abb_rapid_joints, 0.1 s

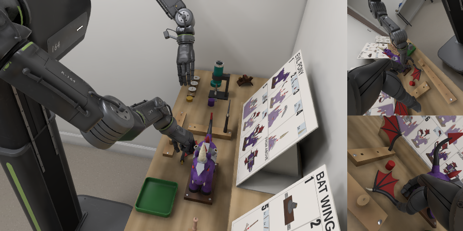R joints 45 -4 -108 67 8 -63 98, 408 116 46, 0 0 -100, 99 15 0, 23, tips 13 22 104, 20 57 105, 5 57 105, -9 34 55, -18 33 50. L joints 78 85 -115 111 -60 35 87, 363 324 221, 18 1 -98, -6 100 0, 81, tips 13 10 103, 18 -89 104, 3 -89 105, -11 -90 102, -24 -88 86. Torso joints 881. Base. Camera 538 -635 796, -17 77 -62, 97 23 2
T_ROB_R: MoveAbsJ [44.9,-3.5,-108.0,66.8,7.9,-62.9,98.1], vmax, fine, tool0;
T_ROB_R: g_MoveTo 22.6;
T_ROB_R: Set_thumb [12.8,21.9,104.2];
T_ROB_R: Set_index [19.6,57.3,105.4];
T_ROB_R: Set_middle [5.4,57.0,105.4];
T_ROB_R: Set_ring [-8.5,33.8,55.2];
T_ROB_R: Set_little [-18.1,33.0,50.0];
T_ROB_L: MoveAbsJ [77.7,85.3,-114.9,110.6,-59.6,35.2,86.7], vmax, fine, tool0;
T_ROB_L: g_MoveTo 80.6;
T_ROB_L: Set_thumb [12.7,10.3,103.3];
T_ROB_L: Set_index [17.7,-89.3,104.0];
T_ROB_L: Set_middle [3.2,-89.2,105.4];
T_ROB_L: Set_ring [-10.6,-90.2,102.5];
T_ROB_L: Set_little [-23.8,-88.0,85.7];
Set_torso [880.7];
Set_base [0.0,0.0,0.0];

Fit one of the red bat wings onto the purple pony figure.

T_ROB_R: MoveAbsJ [41.9,-3.8,-105.9,63.1,5.1,-60.2,96.3], vmax, fine, tool0;
T_ROB_R: g_MoveTo 22.7;
T_ROB_R: Set_thumb [12.9,21.9,104.2];
T_ROB_R: Set_ring [-8.6,33.9,55.1];
T_ROB_R: Set_little [-17.8,33.0,49.9];
T_ROB_L: MoveAbsJ [77.7,85.3,-114.9,110.6,-59.6,35.2,86.8], vmax, fine, tool0;
T_ROB_L: Set_thumb [12.7,10.4,103.5];
T_ROB_L: Set_index [17.6,-89.3,104.0];
T_ROB_L: Set_middle [3.2,-89.4,105.4];
T_ROB_L: Set_ring [-10.6,-90.4,102.4];
T_ROB_L: Set_little [-23.6,-88.1,85.3];
Set_base [0.1,0.0,0.0];
